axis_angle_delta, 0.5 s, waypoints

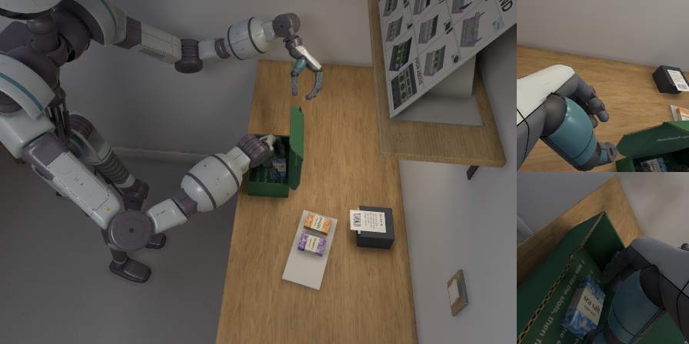R 708 142 912, 45 10 -89, -21 98 0, 80, tips 22 7 153, 30 109 154, 6 105 154. L 739 368 1062, -3 -75 -66, -94 -21 28, 36, tips 21 -30 153, 30 -86 155, 6 -86 154. Base. Camera 916 -831 2220, -16 56 -81, 96 28 0

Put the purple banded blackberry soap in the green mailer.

right position: -5.3 -2.9 7.4; rotation: -0.23 0.89 -0.38 0.2; gripper: 10.3; thumb: 0.0 -1.1 0.0; index: 0.0 1.1 0.0; middle: 0.0 1.5 0.1
left position: -0.1 0.0 0.0; rotation: -0.07 -0.17 -0.98 0.3; gripper: 3.6; thumb: 0.0 0.1 0.0; index: 0.0 -0.1 0.0; middle: 0.0 -0.1 0.0
base: 0.0 0.0 0.0
